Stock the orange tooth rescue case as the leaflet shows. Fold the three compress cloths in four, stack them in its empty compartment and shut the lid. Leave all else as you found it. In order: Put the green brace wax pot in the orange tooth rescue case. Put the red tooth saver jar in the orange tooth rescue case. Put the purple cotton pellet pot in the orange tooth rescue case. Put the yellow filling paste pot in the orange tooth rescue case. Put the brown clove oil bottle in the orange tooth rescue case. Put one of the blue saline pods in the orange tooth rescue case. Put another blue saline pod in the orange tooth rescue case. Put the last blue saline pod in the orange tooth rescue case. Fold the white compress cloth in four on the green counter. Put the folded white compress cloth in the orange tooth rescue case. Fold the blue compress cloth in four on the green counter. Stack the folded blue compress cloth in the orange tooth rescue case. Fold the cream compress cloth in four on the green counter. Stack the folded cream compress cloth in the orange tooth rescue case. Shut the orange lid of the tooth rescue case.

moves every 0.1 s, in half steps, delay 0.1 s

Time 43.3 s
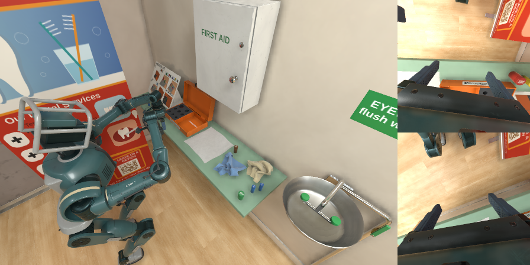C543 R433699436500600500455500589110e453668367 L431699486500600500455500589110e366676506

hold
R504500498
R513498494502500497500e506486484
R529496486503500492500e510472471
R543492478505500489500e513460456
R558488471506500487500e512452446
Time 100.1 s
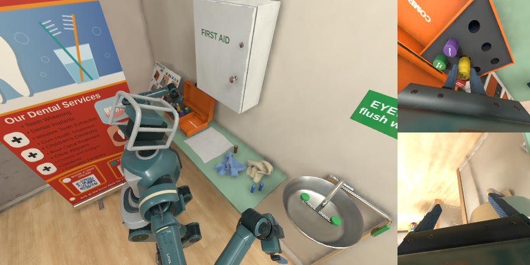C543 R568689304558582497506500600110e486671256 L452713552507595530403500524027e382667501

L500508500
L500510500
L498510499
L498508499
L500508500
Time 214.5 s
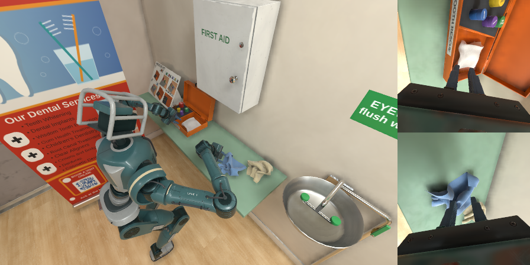C543 R529713421554578533545441567033e520670331 L458708503552577538562436546022e366674521

R503526528524516504500
R504526527522514503500e502516511
R503524524519512503500 Le500494500
R504522519518512502500
R503516514513510502500
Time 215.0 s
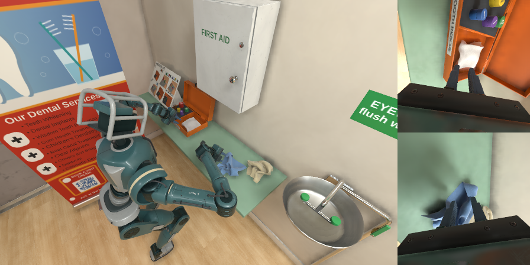C543 R530719428556573540555432548033e521675334 L458708503552577538562436546022e366673521

R501510510507506500500
hold
R500502500502500501500
R501500498
hold
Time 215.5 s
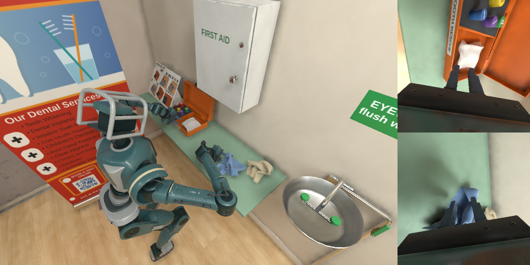C543 R530721430557571542557430542033e521676335 L458708503552577538562436546022e366673521

hold
R502502501
R505504503500500500503
R507508507
R511510509498500499504
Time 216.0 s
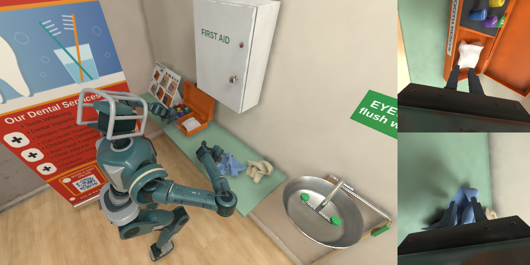C543 R531722431557571542557430542036e521676336 L458708503552577538562436546022e366673521

R515510510
R517508511501498498500
R517504514
R517502514
R519500515
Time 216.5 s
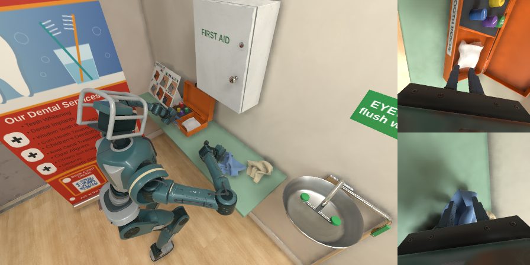C543 R535724433557571542556429542038e521677337 L458708503552577538562436546022e366673521

R520500513
R518498512
R515498510
R509500508
R507500504
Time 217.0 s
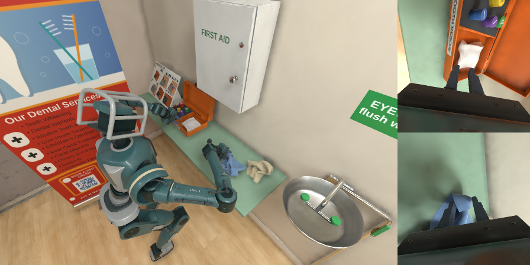C543 R539724437557571542556429542038e522677340 L458708503552577538562436546022e366673521

R503500502
hold
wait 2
R500500500500500500492
hold
hold
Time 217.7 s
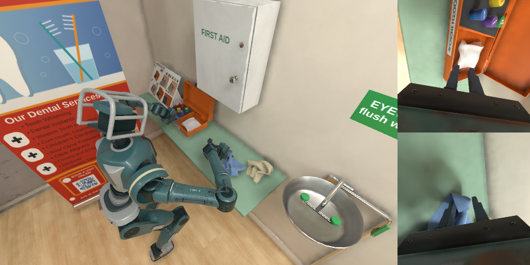C543 R540724437557571542556429542030e522677340 L458708503552577538562436546022e366673521

hold
R500500500500500500491
hold
R500500500500500500491
hold
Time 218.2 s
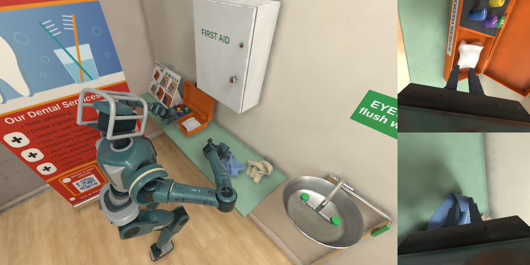C543 R540724437557571542556429542013e522677340 L458708503552577538562436546022e366673521

hold
hold
R500500500500500500494
R500500500500500500494
R500500500500500500495
hold
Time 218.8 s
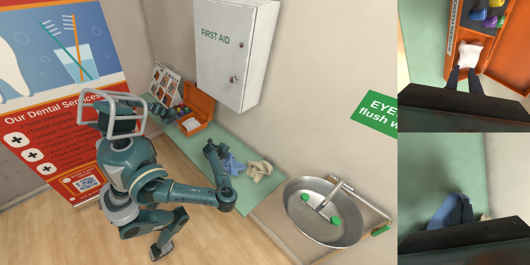C543 R540724437557571542556429542004e522677340 L458708503552577538562436546022e366673521

hold
hold
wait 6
R500494500 L501498498
R500488500 L503496495496502499503
R499476502 L506494492491504499500
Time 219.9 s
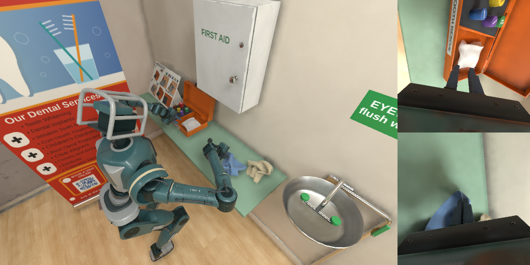C543 R540723437557571542556429542002e522677340 L458708503552577538562436546022e366673521

R496466502500502500500 L508492491488504499504
R493458503 L512488489487504498500
R493452503 L514486486484504499500
R493450503 L514488483482506498500
R492450502 L513490484482506498503
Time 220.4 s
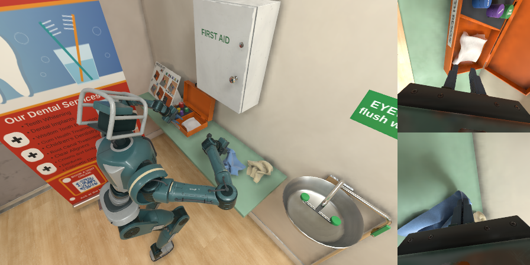C543 R538711438557570542557429542002e522672341 L461705499554580524563442552027e366672521

R491450503 L513492484481506497500
R489450505500496500500e499470502 L514492486481504497500
R488452504501494498500 L513494484482504495500
R484452502501494498500 L514494483482504495500
R482452502501494498500 L514492483481502492500
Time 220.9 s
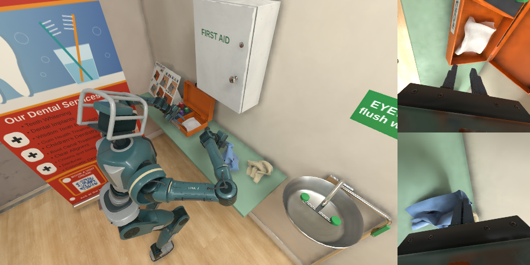C543 R535700438557570544555429543002e522667341 L465704496558581510563448558030e366672521

R480452501501492498500 L517494482481502492503
R480452501503492499500 L516496484480502494500
R478452500503492499500 L514494483480504494500
R477452502501492498500 L514494483483504493500e497500501
R477452502501492498500 L514496483483502493500e500500500
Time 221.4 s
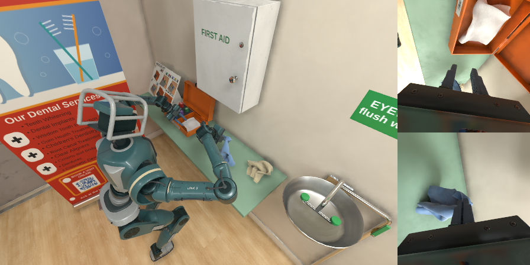C543 R529686438554568549551427546002e521661340 L469702491563577493562456565033e366674521

R478454500501494498500 L514496483481502492500e497500501
R480456501501494498500 L514496483480504494503e497504501
R482452502501492498500 L513494484480504494500e500506500
R483452501501492498500 L514494486480504494500
R483454501502492497500 L513496484477504494500
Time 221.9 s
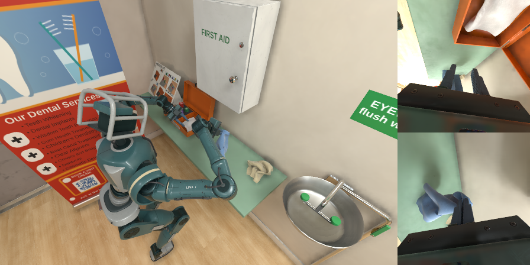C543 R524674438552567553547426548002e520657341 L472701487566572479561464570036e366674521

R483456503504492498500 L514494483474504495500
R485456504503492499500 L514494483474506495500
R486456503503492499500 L513494484474506495500
R486454503502492497500 L512496486474506495500
R487454501502492497500 L512494486474506495503
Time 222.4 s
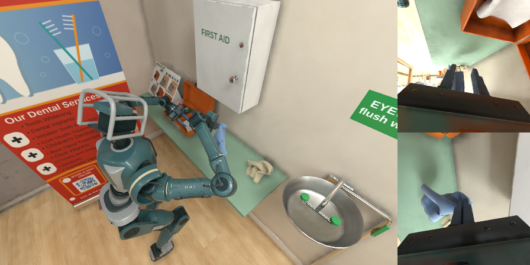C543 R520661439549565559541424550002e519652341 L476699482568561459564478574036e367678521

R486456503501492498500e494478501 L514494486474506495500
R486456503503492499500e494478501 L514494486476506496500
R488458504504492498500e494482501 L512494486474506495500
R489460502504492498500 L511494488474506495500
R491462503502494497500 L511496491477504494500
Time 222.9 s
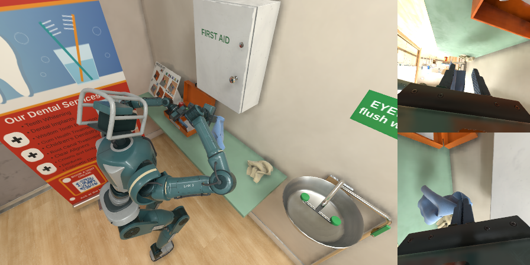C543 R516650440545563563536422551002e518647341 L479698479568546443567493574039e369683521

R492466502501494498500 L509494489482504495500
R494476501 L506496492487504498500
R497484501 L505498496491502499500
R499494502501498498500
R500498500
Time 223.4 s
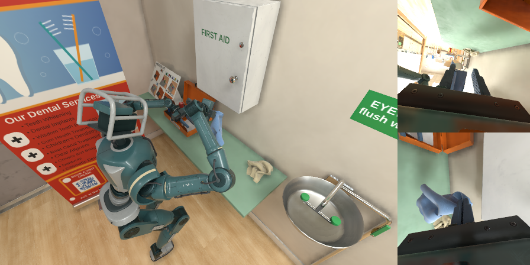C543 R515644440544562565535422551002e517645342 L481697477567538437569499573039e370685520

hold
hold
hold
hold
hold
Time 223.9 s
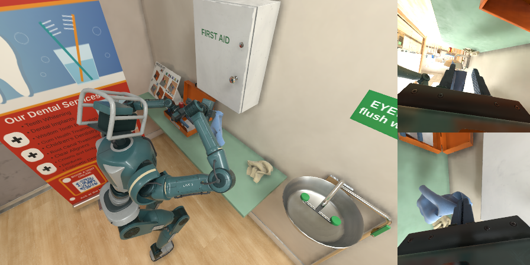C543 R515644440544561566534421551002e517645342 L481697477567538437569499573039e370686520

hold
hold
hold
hold
hold
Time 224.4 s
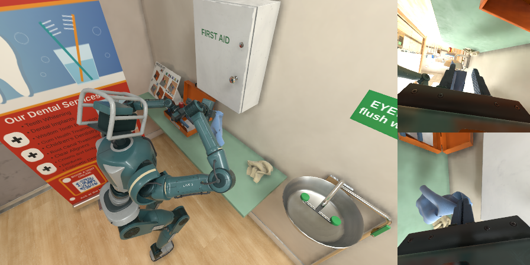C543 R515644440544561566534421551002e517645342 L481697477567538437569499573039e370686520

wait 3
R498500499500498500500 L501500498500502500500
R498500496500496500500 L501498496
R497502493500490500500 L503498492498504499500
R497502491500484500500 L507498490498504499500
R498504489500480500500 L508498488500506500500
R497504486500478500500 L508496488500506500497
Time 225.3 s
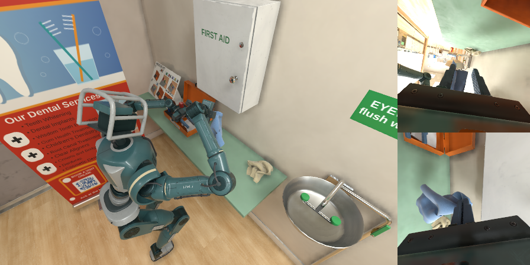C543 R514644439539561568530421554002e517647340 L482697476566537435571499571039e372686520

R496502485500476500500 L508496488498508499500
R496502485502476501500 L508496488498508499500
R494504487502476501500 L508498488498508499500
R494504487500476500500 L508498488498506499500
R496502488500476500500 L508498488500506500500
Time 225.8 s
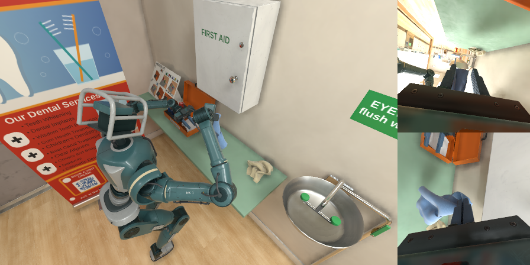C543 R513646434522561576517421559002e518654332 L484696472561536430576500565036e378688520

R496502488499476502500 L509496487500508500496
R496504488499476502500 L509496487498508499500
R497504491500476500500 L508496488498506499500
R497502491500476500500 L508498488498506499500
R497502491500476500500 L508498488498508499500
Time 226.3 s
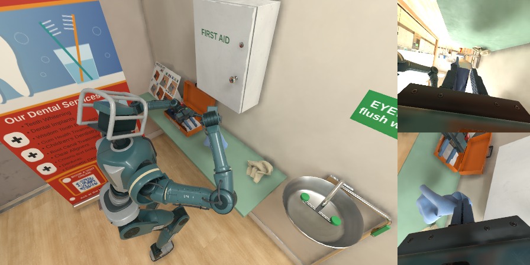C543 R512646431505562579504421561002e518658329 L486695469557535426580500561032e383689520

R498502492500476500500 L508498488499508502500
R498504492500476500500 L508496488500506500497
R497504493500478500500 L509496487498506499500
R497504493500478500500 L509498487498508499500
R499502494500476500500 L508498488500508500500
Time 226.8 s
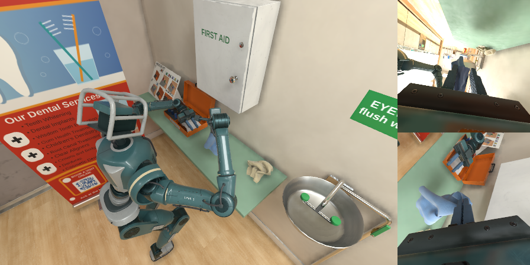C543 R511647429488562578491421561002e518662329 L489694466552534421583500555029e388690519

R499502494500476500500 L509496489500506500500e517492499
R497504493500476500500e503504507 L508496488498506499500
R497504493500476500500 L508496488498506499500
R497504493500476500500 L508496488498506499500
R499502494500476500500 L508498488500508500500
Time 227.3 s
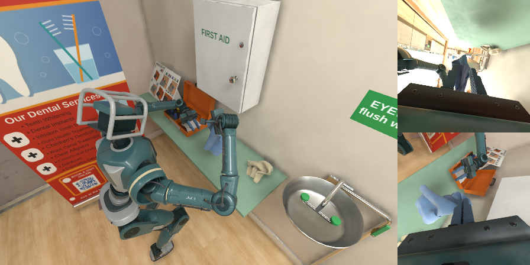C543 R511648427471561573478421557002e519663331 L491693463547533418587500550029e393689518

R499502494500478500500 L508498488500508500500
R497504493500478500500 L509496489498506499497
R497504493500476500500 L509496487498506499497
R499502494500476500500 L509498489500506500500
R499502494500476500500 L509496489500506500500
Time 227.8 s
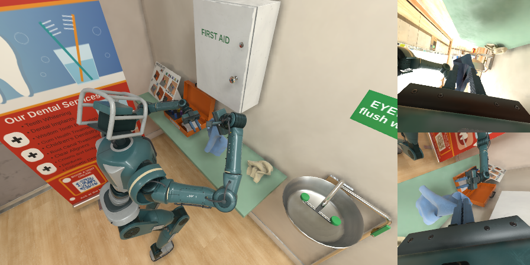C543 R510648426456561565466421551002e521665336 L493693459542532415590500544026e398690517

R497502493500476500500 L508496488498506499500
R496502495500478500500 L508496488498508499500
R498502496500478500500 L508498488500508500500
R498502496500478500500 L508498488500506500500
R498502496500482500500 L507498490498504499500
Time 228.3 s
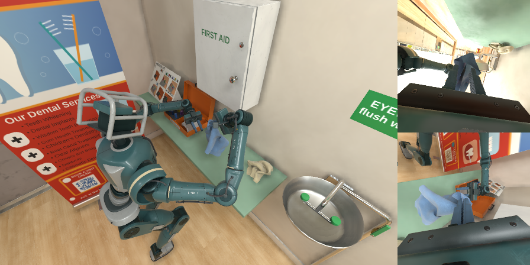C543 R510649424443561555456421543002e522665342 L495692456536532412592500538026e404690515

R498502496500488500500 L505498496
R498502499500492500500 L502498497500502500500
hold
R500500500
hold
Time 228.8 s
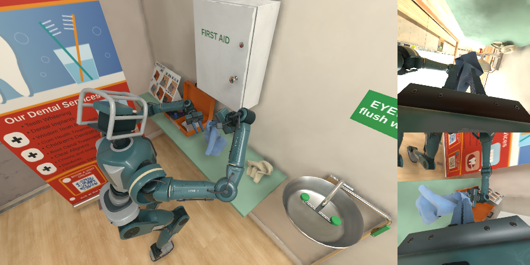C543 R510649424438561549452421539002e522665344 L496691455535531411593500536026e405690515

hold
hold
hold
hold
hold
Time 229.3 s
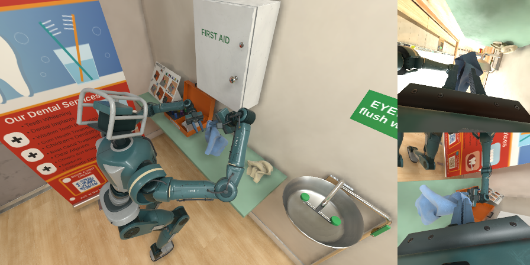C543 R510649424438561549453421539002e522665344 L496691455535531411593500536026e405690515

hold
L502500497
L506500492498500499500
L511502483496498499500
L513502477496496499500
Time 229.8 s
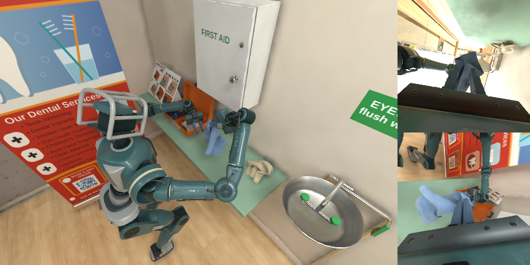C543 R510649424438561549453421539002e522665344 L497691454535530411593500537026e405691514

L516502470497496498500
L518502466495496497500
L521502466494496498500e516506491
L521502466494496498500e517502492
Re498494496 L518502466497496498500e516504491
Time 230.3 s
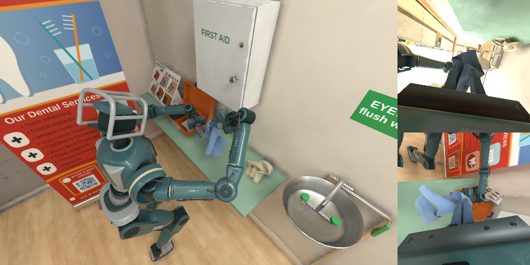C543 R510649424438561549453421539002e522665344 L502692445539525411592500540026e410693512

L516504465
L516504465
L516506465
L514506468
L512504472
